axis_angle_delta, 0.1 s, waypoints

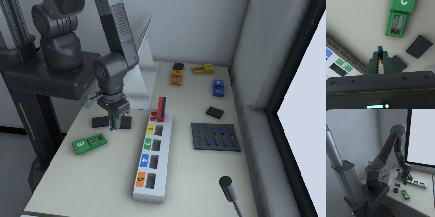R 349 -230 84, 0 0 -100, -86 51 0, 9. Base. Camera 593 -806 675, -11 76 -64, 98 19 5

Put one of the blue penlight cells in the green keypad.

position: -6.9 -1.6 -2.7; rotation: 0.01 0.02 -1.00 11.9; gripper: 0.0
base: 0.0 0.0 0.0
